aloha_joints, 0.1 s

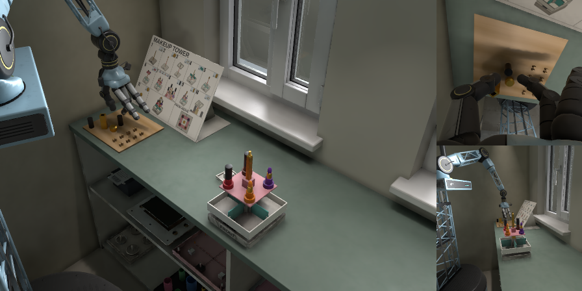R joints -72 65 -23 104 53 23 69, 429 488 88, 2 -4 -100, 53 -85 4, 33, tips 0 -29 176, 30 122 159, 0 27 178, -30 124 157. Torso joints 711. Base. Camera 165 -1034 1009, 33 73 -59, 91 -41 0
[-1.256, 1.132, -0.393, 1.814, 0.926, 0.402, 1.199, 0.22, 0.000, -0.029, 0.176, 0.030, 0.122, 0.159, 0.000, 0.027, 0.178, -0.030, 0.124, 0.157, 0.711, 0.000, 0.000, 0.000]

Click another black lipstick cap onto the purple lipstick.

[-1.247, 1.141, -0.383, 1.808, 0.929, 0.394, 1.191, 0.22, 0.000, -0.029, 0.176, 0.030, 0.125, 0.156, 0.000, 0.027, 0.178, -0.030, 0.124, 0.157, 0.711, 0.000, 0.000, 0.000]
